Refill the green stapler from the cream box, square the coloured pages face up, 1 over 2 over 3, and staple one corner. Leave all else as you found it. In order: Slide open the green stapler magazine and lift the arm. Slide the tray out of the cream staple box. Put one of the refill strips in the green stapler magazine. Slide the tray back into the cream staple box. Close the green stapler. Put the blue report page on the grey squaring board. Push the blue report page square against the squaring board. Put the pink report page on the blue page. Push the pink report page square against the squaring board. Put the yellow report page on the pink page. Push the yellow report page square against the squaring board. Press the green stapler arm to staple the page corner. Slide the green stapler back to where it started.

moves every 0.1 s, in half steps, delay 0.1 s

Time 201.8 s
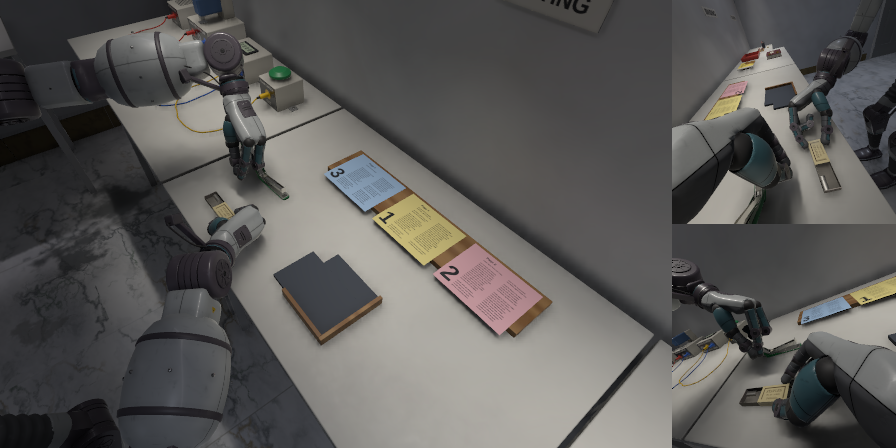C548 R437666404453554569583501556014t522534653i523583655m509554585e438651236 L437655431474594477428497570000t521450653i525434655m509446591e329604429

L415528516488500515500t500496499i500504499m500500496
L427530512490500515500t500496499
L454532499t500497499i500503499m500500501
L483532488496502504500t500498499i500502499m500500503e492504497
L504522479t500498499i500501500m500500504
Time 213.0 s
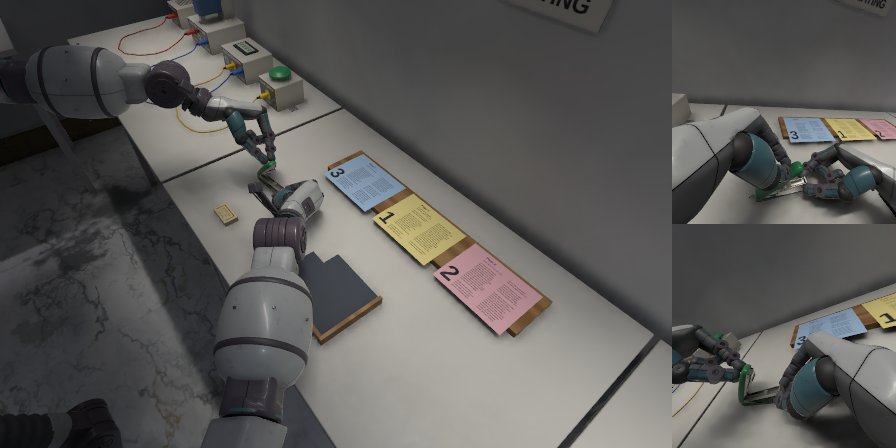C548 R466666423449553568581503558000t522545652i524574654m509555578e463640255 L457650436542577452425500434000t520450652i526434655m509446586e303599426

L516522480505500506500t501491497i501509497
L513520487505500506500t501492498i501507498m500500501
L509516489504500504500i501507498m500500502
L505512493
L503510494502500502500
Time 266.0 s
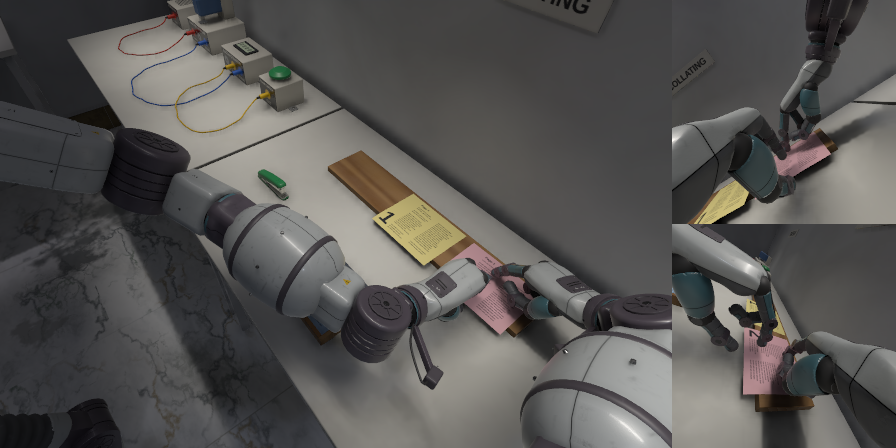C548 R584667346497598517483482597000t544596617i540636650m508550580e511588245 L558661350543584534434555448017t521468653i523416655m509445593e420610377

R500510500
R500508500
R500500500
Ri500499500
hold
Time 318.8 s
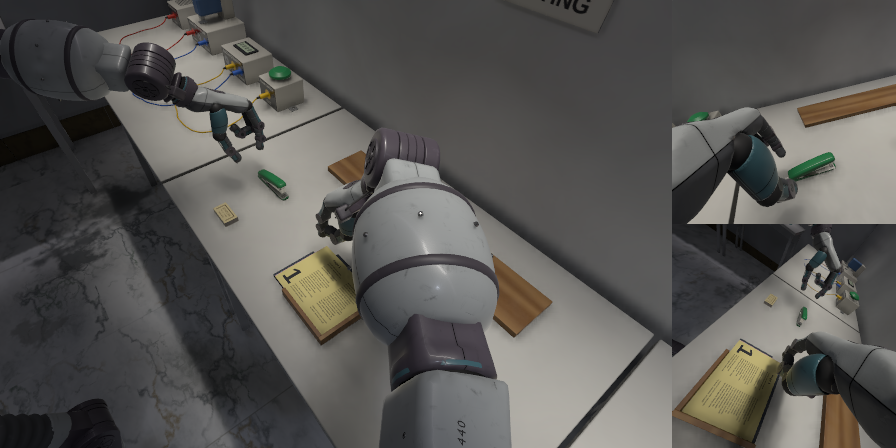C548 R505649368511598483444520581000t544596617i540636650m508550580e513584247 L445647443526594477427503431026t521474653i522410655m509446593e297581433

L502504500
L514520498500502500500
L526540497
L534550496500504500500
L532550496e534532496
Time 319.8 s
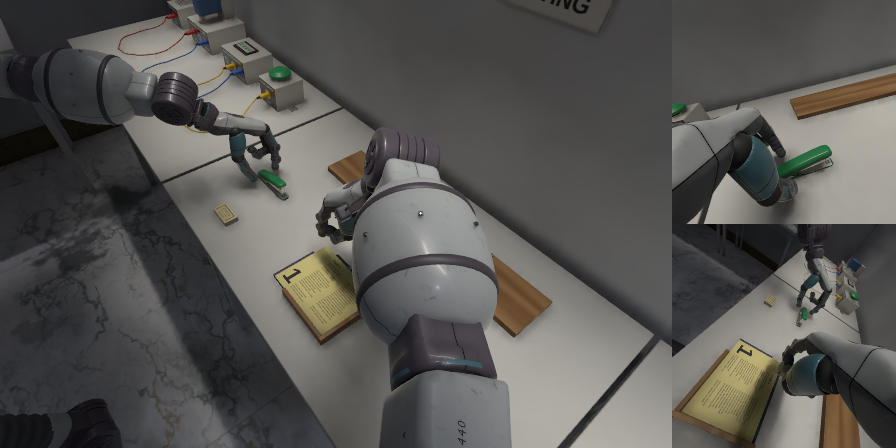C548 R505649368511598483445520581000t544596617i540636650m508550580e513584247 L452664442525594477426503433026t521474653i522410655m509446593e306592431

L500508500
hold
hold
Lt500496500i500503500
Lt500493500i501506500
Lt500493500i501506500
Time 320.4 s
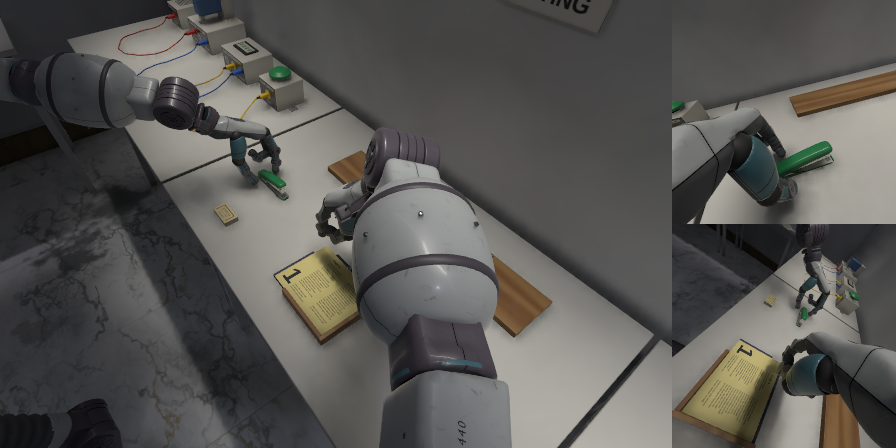C548 R505649368511598483445520581000t544596617i540636650m508550580e513584247 L452665442525594477426503433023t521472653i522412655m509446593e306593431

Lt500494500i501506500
Lt500495500i500506500
Lt500496500i500506500
Lt500495500i501506500
Lt500495500i501506500
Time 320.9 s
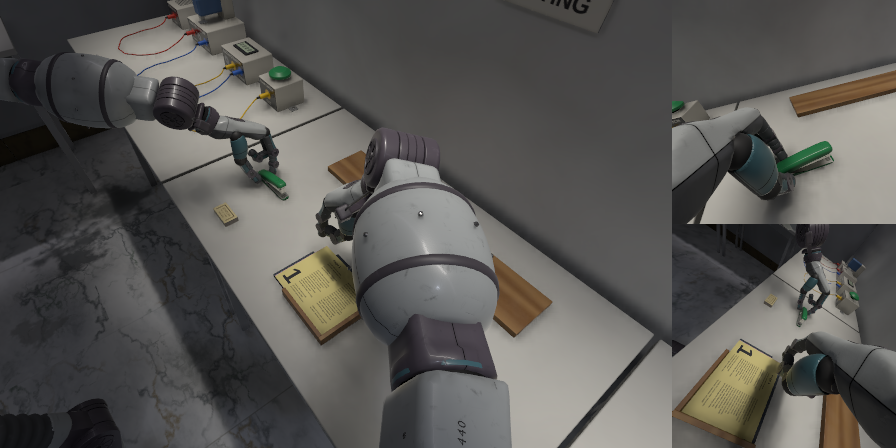C548 R505649368511598483445520581000t544596617i540636650m508550580e513584247 L452665442525594477426503433009t522463654i523421655m509446593e306593431

Lt500499500i500502500
Lt500495498i500506498m500500499
Lt500490497i501510497m500501496
Lt501486496i502513496
Lm500500496
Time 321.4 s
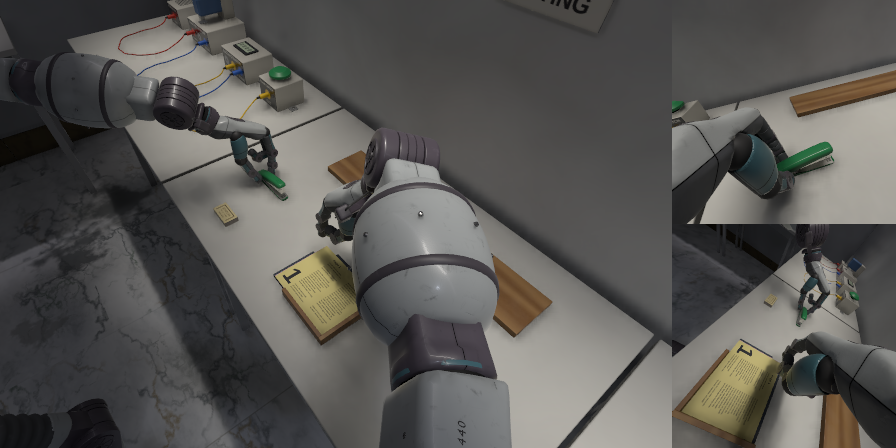C548 R505649368511598483445520581000t544596617i540636650m508550580e513584247 L452665442525594477426503433006t521461653i524424655m509446590e306593431

Li502514496m500500496
Lm500500496
Lm500500496
hold
L503500494t502486496i502513496m500500496
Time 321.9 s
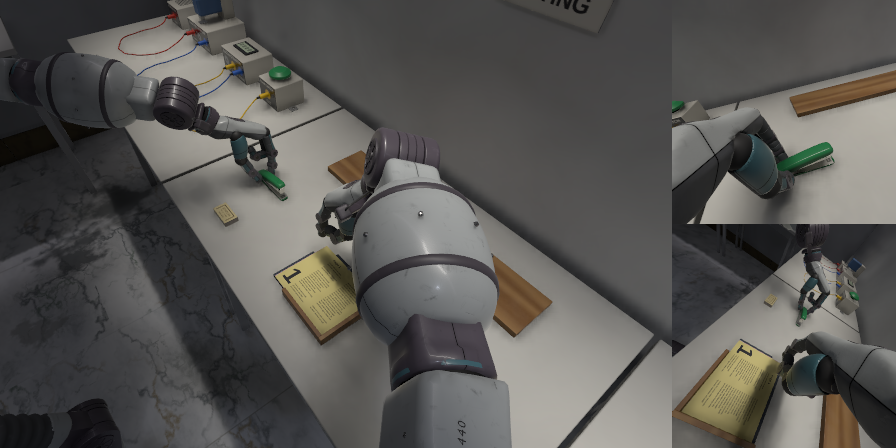C548 R505649368511598483444520581000t544596617i540636650m508550580e513584247 L452665442525594477426503433006t521461653i524424655m509446584e306593431

L518500466500502500500
L535500434m500500497
L543498417500502500500m500499498
L545498414500504500500e539538486
L543500417m500499498e541536485
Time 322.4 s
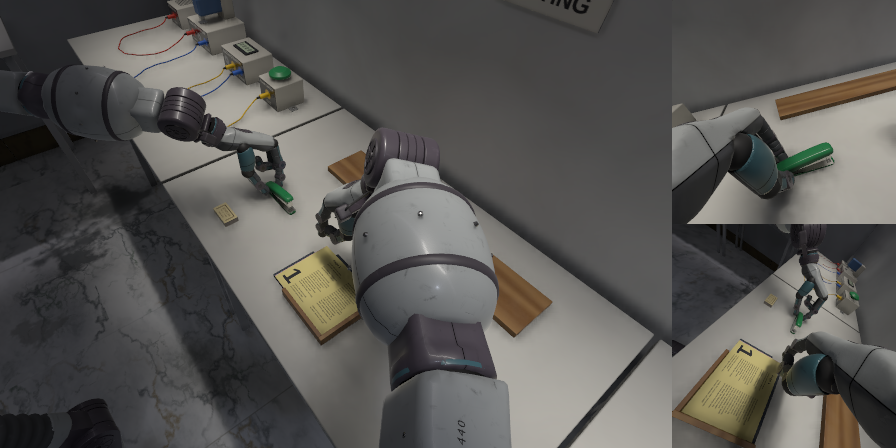C548 R505649368511598483445520581000t544596617i540636650m508550580e513584247 L460665426525594476425503434006t521461653i524424655m509445580e312601428

L543500421500502500500
L539500431500502500500
L536498444
L531498454
L526500461
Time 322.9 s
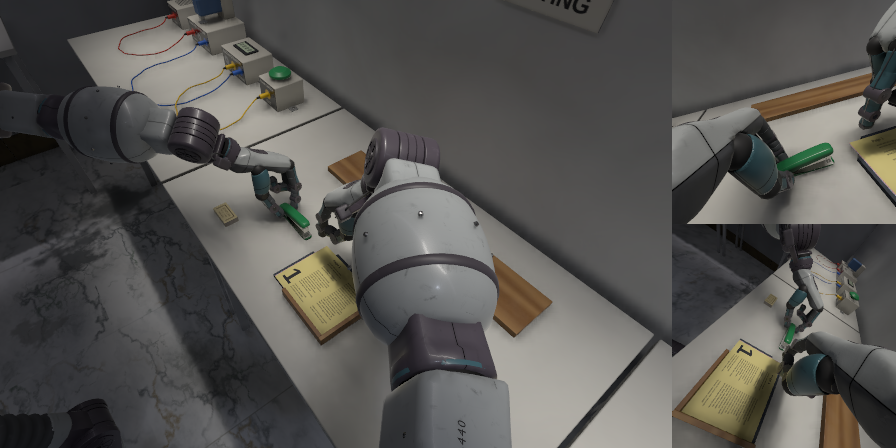C548 R505649368511598483445520581000t544596617i540636650m508550580e513584247 L470665409525594476424503435006t521461653i524424655m509445578e322610423

L516500478
hold
L500500500
hold
L500500500
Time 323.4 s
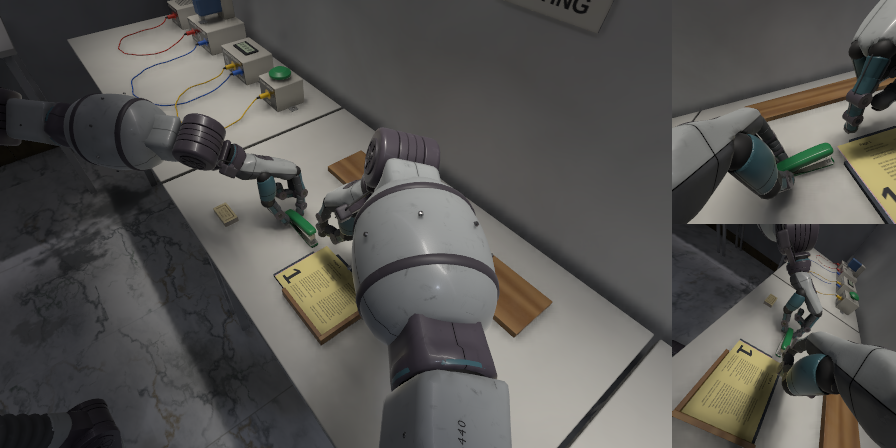C548 R505649368511598483444520581000t544596617i540636650m508550580e513584247 L472665406525594476424503435006t521461653i524424655m509445578e325612422

hold
L502500500
L508500495
L515500488
L518498482e520506498
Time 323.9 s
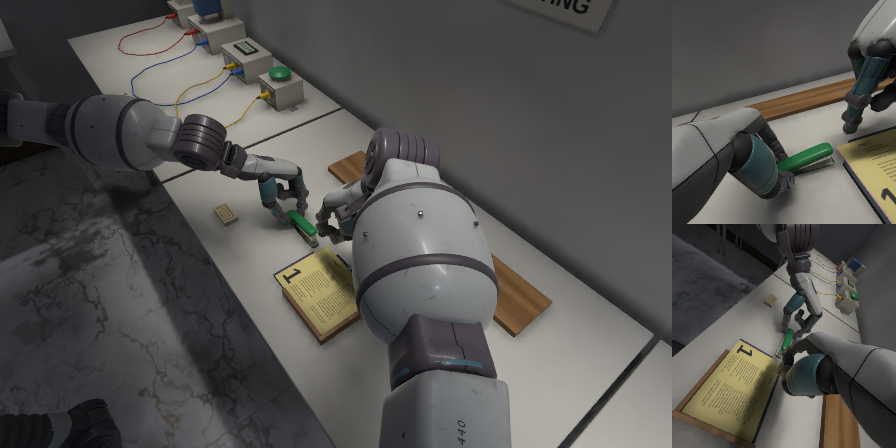C548 R505649368511598483445520581000t544596617i540636650m508550580e513584247 L474665406525594476424503435006t521461653i524424655m509445578e326613421

L518498478
L516498478
L515502476
L517500476
L516500478
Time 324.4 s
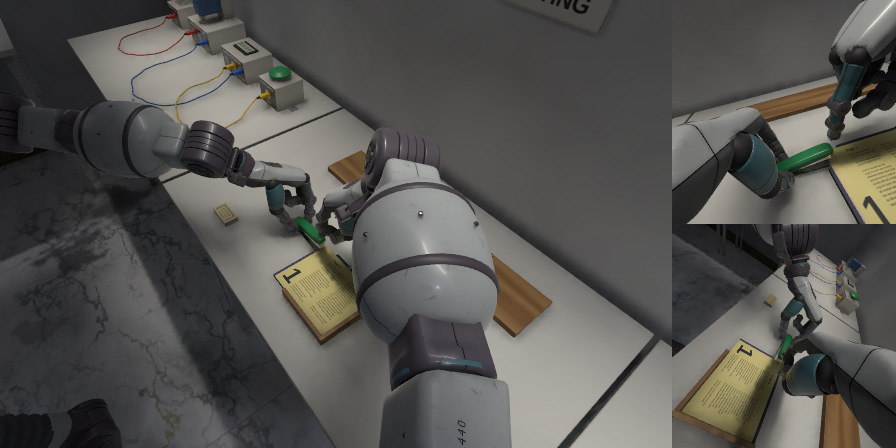C548 R505649368511598483445520581000t544596617i540636650m508550580e513584247 L478665400525594476424503435006t521461653i524424655m509445578e331616419

L511500487
hold
hold
hold
R500506500
R500512502500502500500
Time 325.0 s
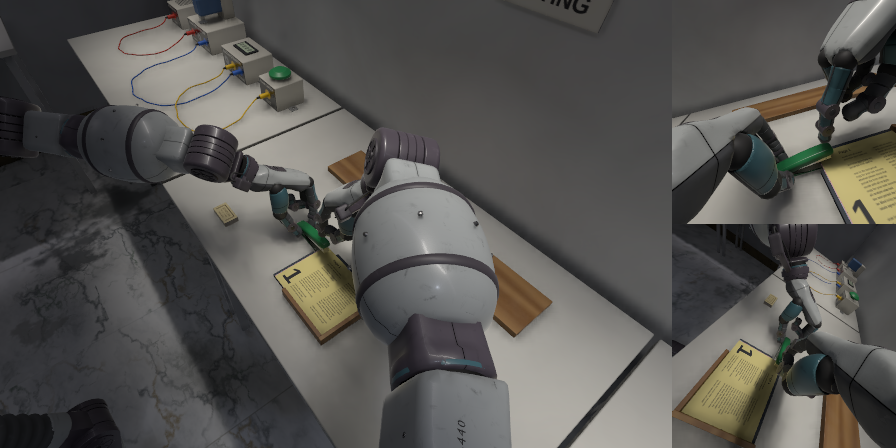C548 R505649368511598483445520581000t544596617i540636650m508550580e513584247 L480665398525594476424503435006t521461653i524424655m509445578e333617419

R500516502500504500500
R500514502500504500500
R500514500
R500512500 Lt503487497
R502514498
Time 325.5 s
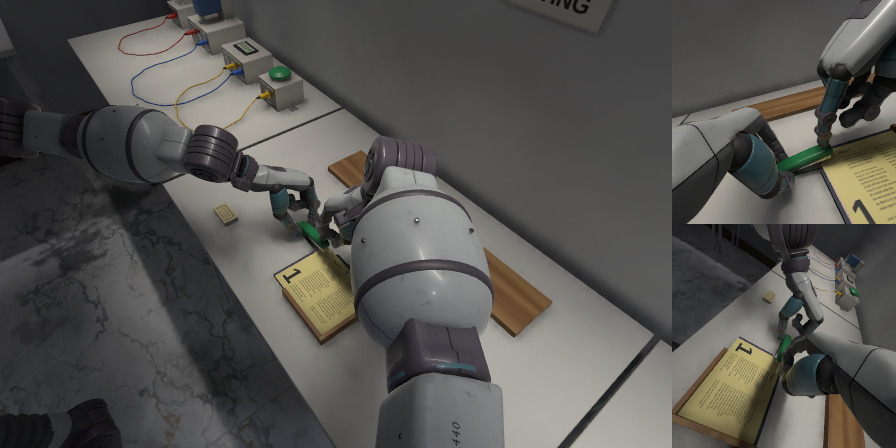C548 R505653369511598483446520582000t544596617i540636650m508550580e512586247 L480665398525594476424503435006t522461653i524424655m509445578e333617419

R504514496
R505518493
R505522491
R505526491
R505530489
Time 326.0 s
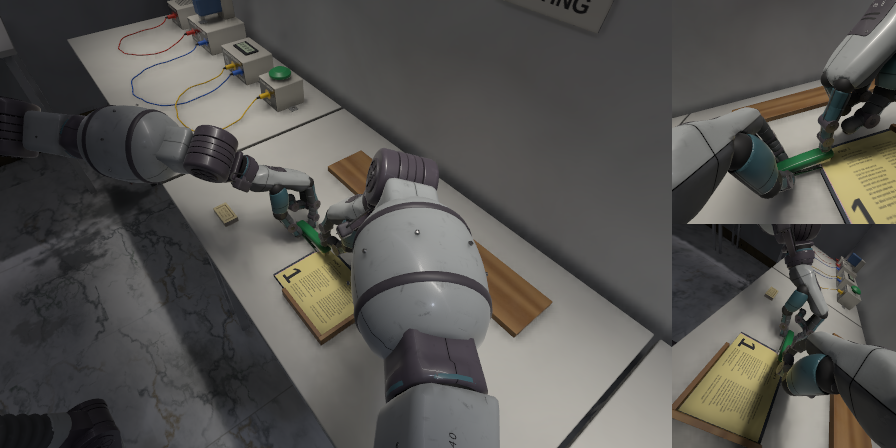C548 R506657367510598484446519582000t544596617i541638649m508550580e511587245 L480665398525594476424503435006t522461653i524424655m509445578e333617419

R505540487
R505546487 L500496502
R505554487i499495502
R502562486i499493503e497508508
R500566486i498492503
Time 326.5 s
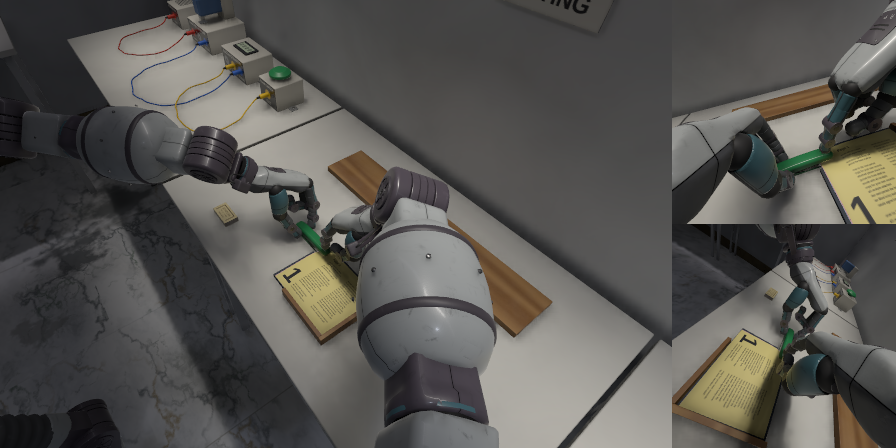C548 R507661366506599490446511583000t544596617i541643647m508550580e510590242 L479665398525594476424503435006t522461653i524424655m509445578e333617418

R501568488
R497562490i498490504
Ri497486506
Ri497483508
Ri497481508
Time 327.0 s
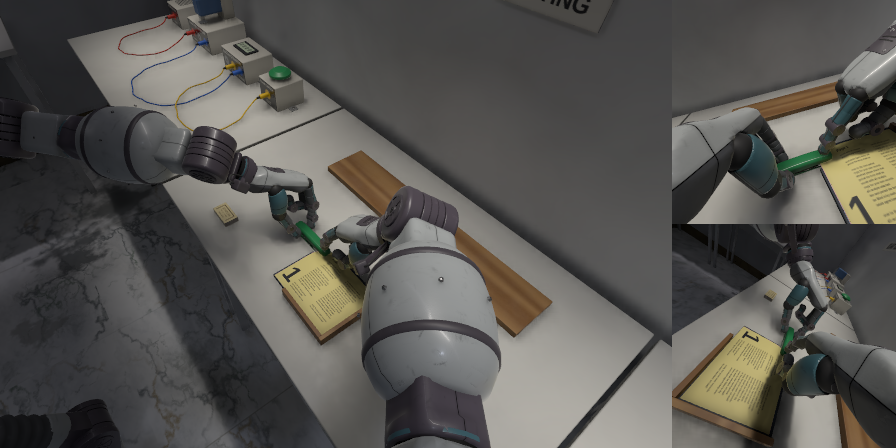C548 R508664365502600495446506584000t544596617i542649643m508550580e509592239 L479665398525594476424503435006t522461653i524424655m509445578e333617418

R494548497i496479509
R494538499i496477509
R492526501i496476510
R491504505i496475510
R491482509i496475509
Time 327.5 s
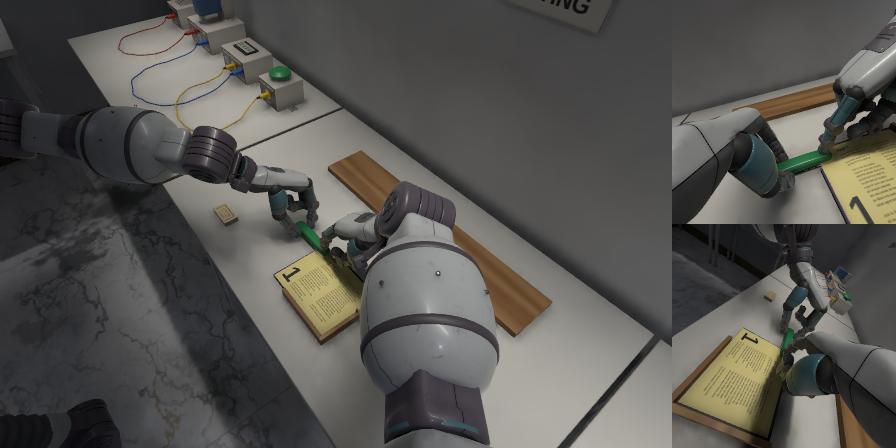C548 R507662366504600492445509583000t544596617i540642647m508550580e509591241 L479665398525594476424503435006t522461654i524424655m509445578e333617419

R491466511i497475508
R493462511i498477506
R493464509i499484504
R497460508i500494501
R505460493i502513497e512472499
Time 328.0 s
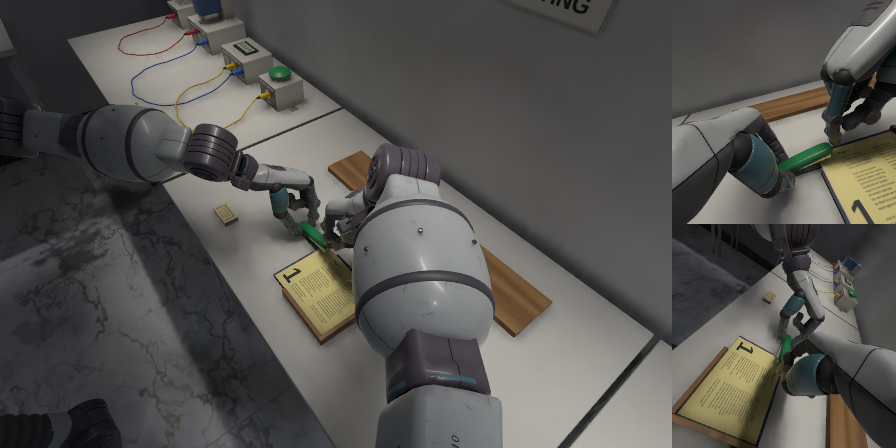C548 R505652369510598484446519582000t544596617i537615655m508550580e512586246 L480664398525594476424504435006t522461654i524424655m509445578e333617419

R513462474498502498500i503519495 L498504500
R520470447502508500500i502517495 L493504507
R522482427506514503500i501509497 L486502516
R522492411509520505500 L481502524
R522496405511524505500 L479502529
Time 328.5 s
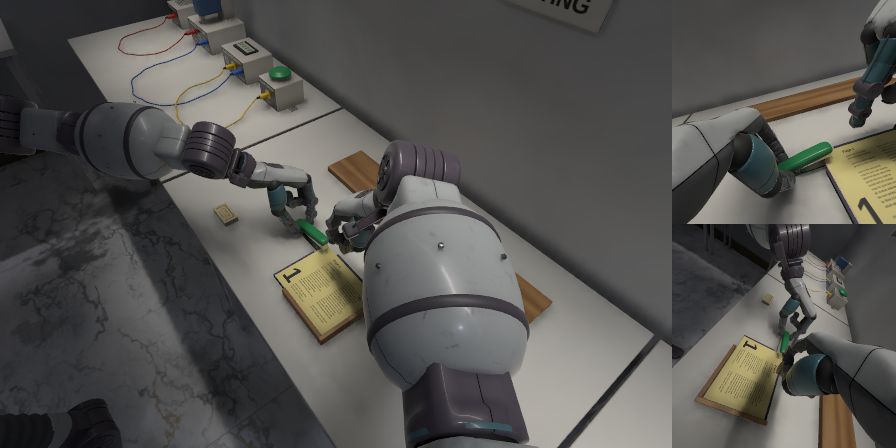C548 R510645355508599487454516587000t544596617i540636650m508550580e513581229 L477664401525594476424503435006t523461654i524424655m509445578e330615420

R523498403511524505500e480476377 L481502532e480480516
R523498403511524505500 L488502534
R523498403511524505500 L500500536
R521498401511524505500 L510500533
R523498401511524505500 L510498521
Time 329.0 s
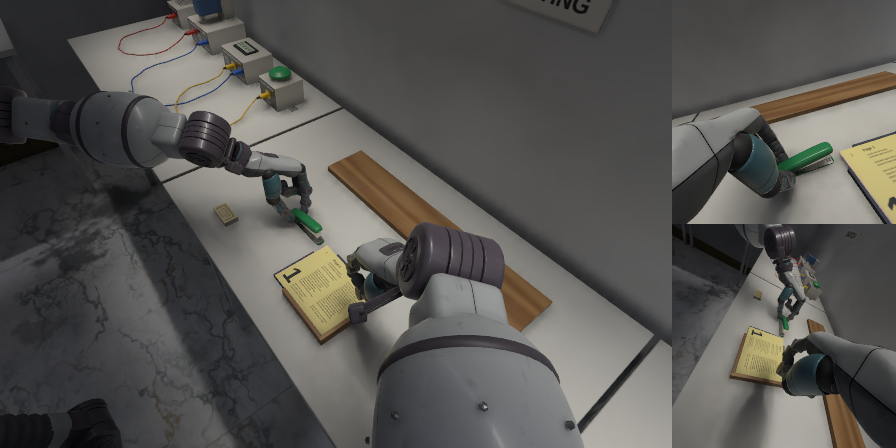C548 R516643329502600495474505596000t544596617i540636650m508550580e506574197 L476664410525594476424503435006t523461654i524424655m509445578e328611423

R522500407511522505500 L503500508
R513500440506514503500
R504500479502506502500
R500502502 Lt501486496
hold
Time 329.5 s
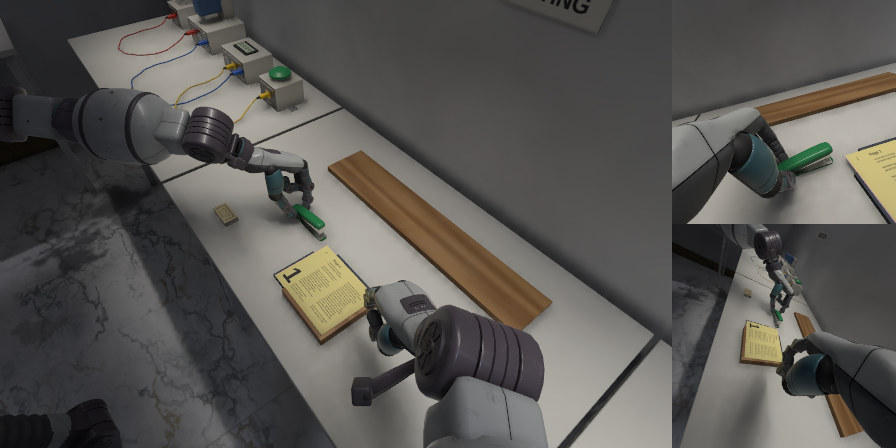C548 R518643317500600501485499599000t544596617i540636650m508550580e500568184 L476664411525594476424503435006t523461654i524424655m509445578e328611423

hold
hold
hold
hold
hold
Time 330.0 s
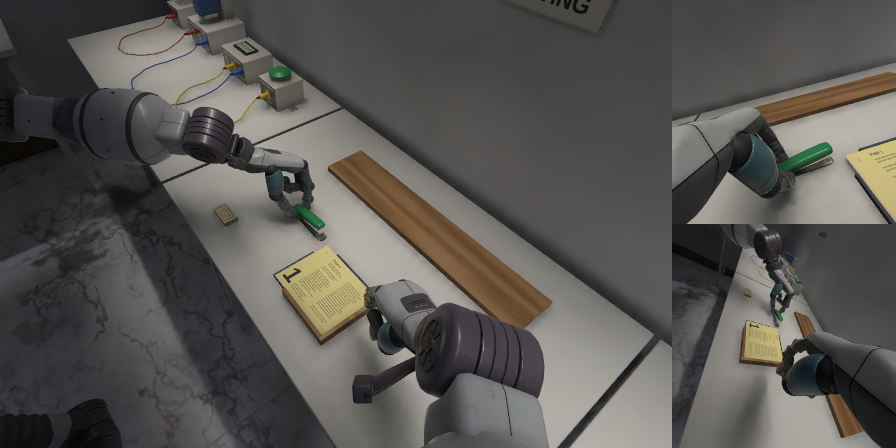C548 R518643317500600500485500599000t544596617i540636650m508550580e500568184 L476664411525594476424503435006t522461654i524424655m509445578e328611423

L500504500
hold
hold
hold
R491500471506512499500 L503500508500516500500
R480498444514526500500 L508500517500530500500
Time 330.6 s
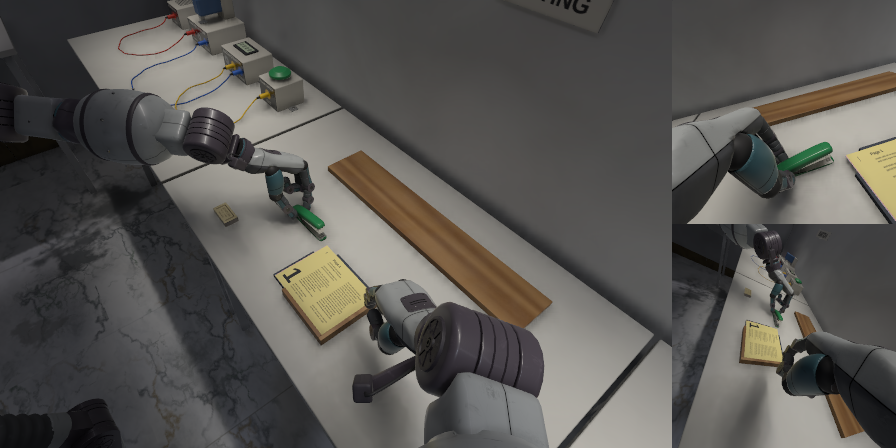C548 R518643317500600501486499599000t544596617i540636650m508550580e499567181 L476665411524594475423503436006t522461653i524424655m509445578e328610424

R474494426518532500500 L509498525500536500500
R472496427516532500500 L506498521500538500500
R474496430516532498500 L507498523500538500500
R475498438516530500500 L509500527500534500500
R484498462510518501500 L505502530500522500500
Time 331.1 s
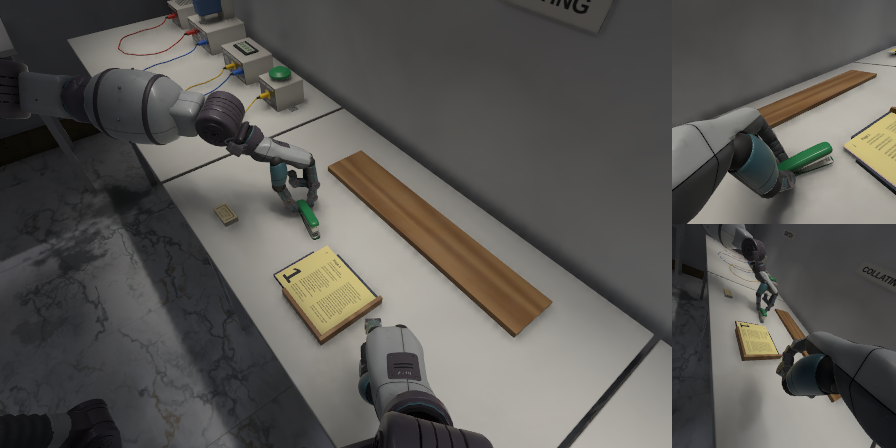C548 R512642299503599515514485598000t544596617i540636650m508550580e486549161 L478664416515594469407503464006t523461654i524424655m509445578e333599432

R492500485 L503502526498510500500e510480513
L500504514t500487496
hold
L500500500
hold
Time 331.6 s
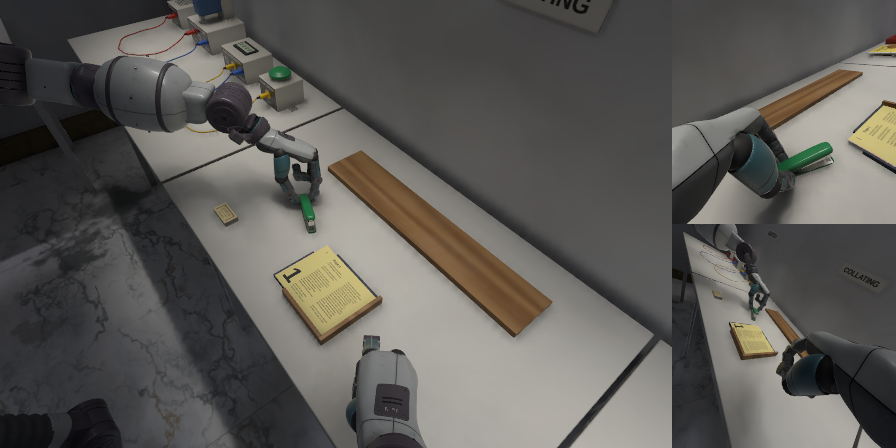C548 R511642296503598518519482596000t544596617i540636650m508550580e485546159 L478665420513594467404503471006t522461653i524424655m509445578e334596434

Lt500490497i501510497
Lt500497499i500503499
Lt501500500i500499500
Lt500501500
Li500499500
Lt500501500
Lt500503500i499497500
Lt500507500i499493500m500501503
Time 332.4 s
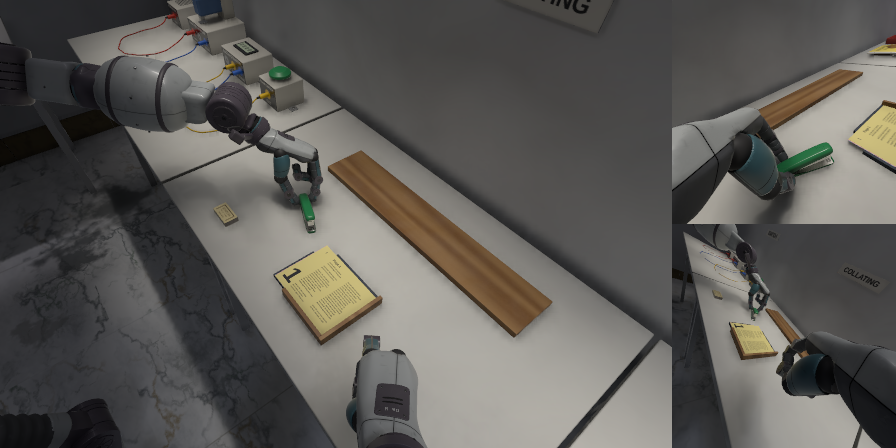C548 R511642296503598517519482596000t544596617i540636650m508550580e485546159 L478664420513594467404503471011t522464653i523421655m509445578e334596434

Lt500509500i499491500m500501505
Lt500508500i499491500m500501510
Lt500504500m500501509
Lm500500508
Lm500500503
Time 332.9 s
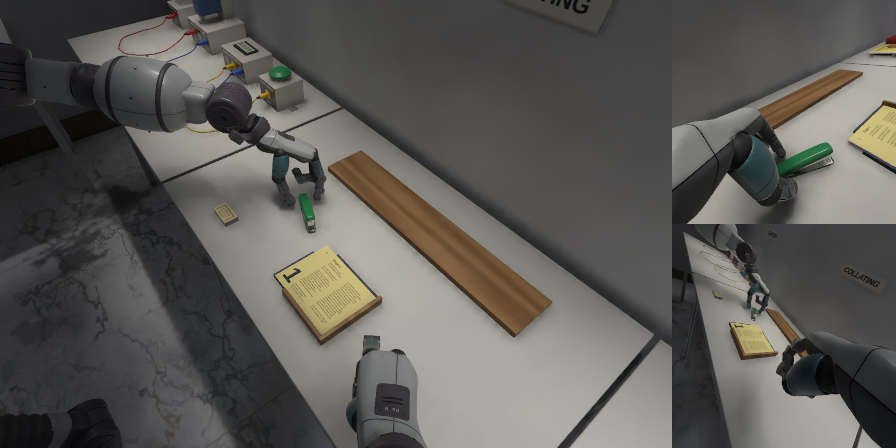C548 R511642296503598517519482596000t544596617i540636650m508550580e485546159 L478664420513594467404503471025t522473653i522410655m509447590e334596434

Lm500499502
Lm500499502
hold
L500496500
L500486500
L500472500
L500466500
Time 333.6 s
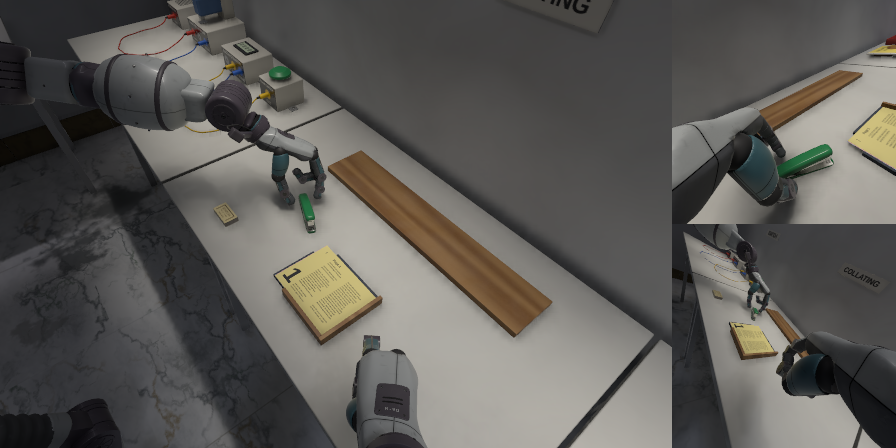C548 R511642296503598517519482596000t544596617i540636650m508550580e485546159 L478662420513594467404503471025t522474653i522410655m509445593e333595434

L496464500
L484456500
L470446501
L456438501
L446436500
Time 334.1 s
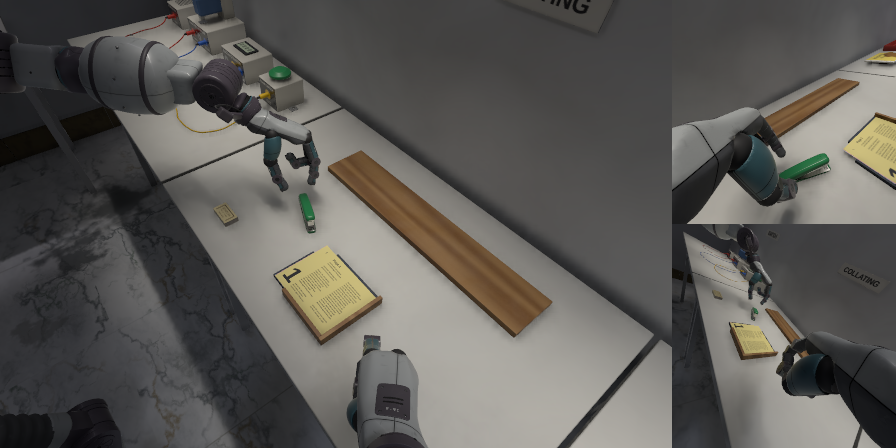C548 R511642296503598518519482596000t544596617i540636650m508550580e485546159 L473649420513594468404503471025t522474653i522410655m509445593e327590437

L443432498
L443434498e445448514
L445434498
L450436500
L468460500
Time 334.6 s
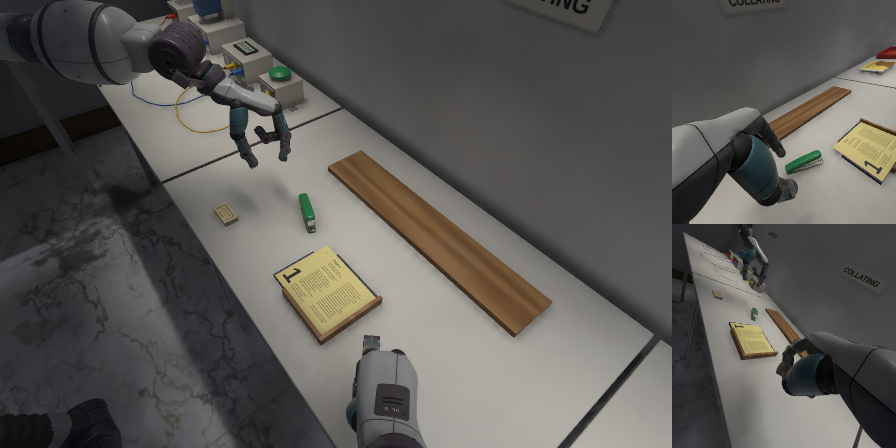C548 R511642296503598518519482596000t544596617i540636650m508550580e485546159 L458631420513594468404504471025t522474653i522410655m509445593e312577440

L488486501
hold
hold
hold
hold
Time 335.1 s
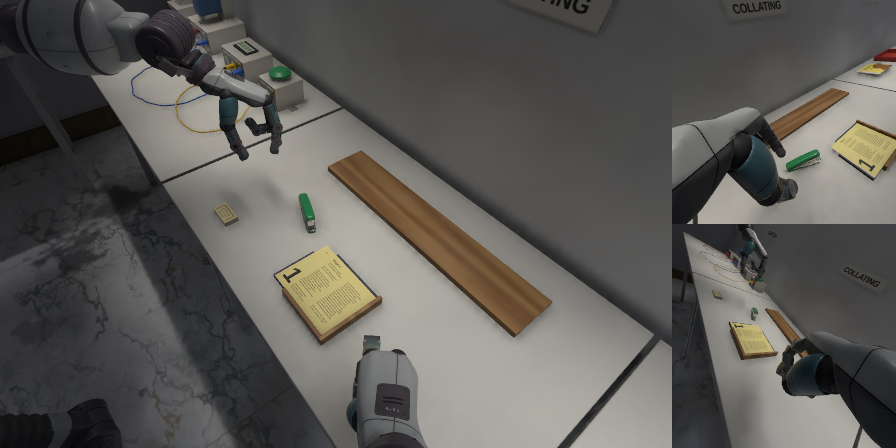C548 R511642296503598517519482596000t544596617i540636650m508550580e485546159 L457630420513594467404503471025t522474653i522410655m509445593e311576440

hold
hold
L500500500
hold
hold
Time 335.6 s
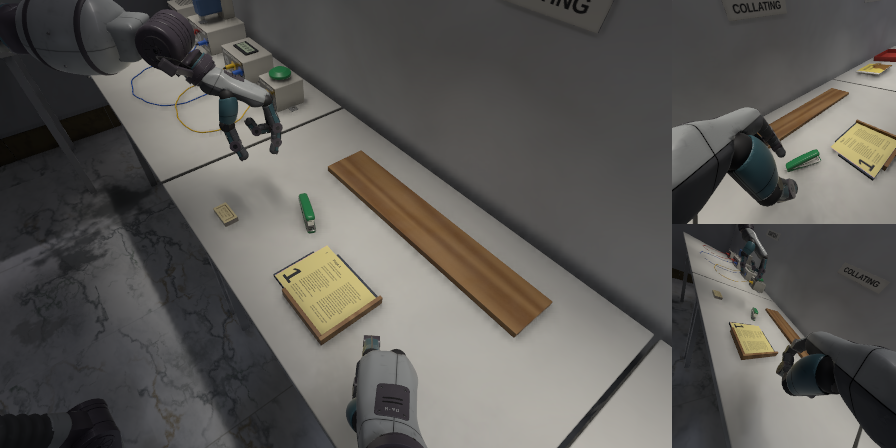C548 R511642296503598517519482596000t544596617i540636650m508550580e485546159 L457630420513594467404503471025t522474653i522410655m509445593e311576440

hold
hold
hold
hold
hold
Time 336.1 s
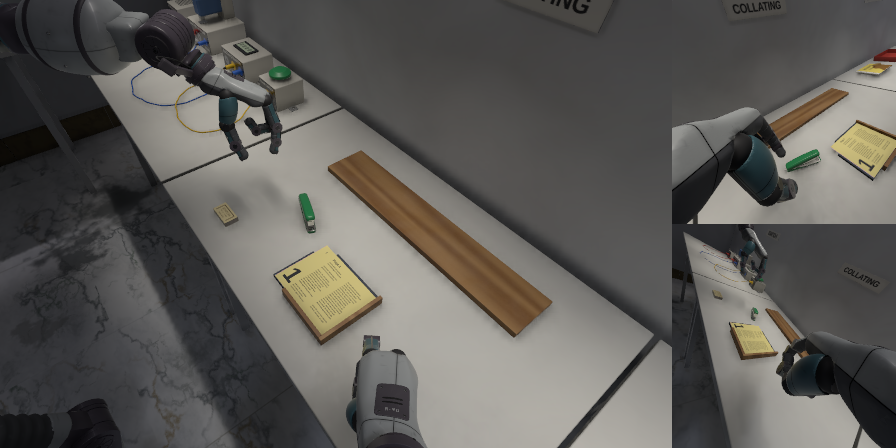C548 R511642296503598517519482596000t544596617i540636650m508550580e485546159 L457630420513594467404503471025t522474653i522410655m509445593e311576440

done
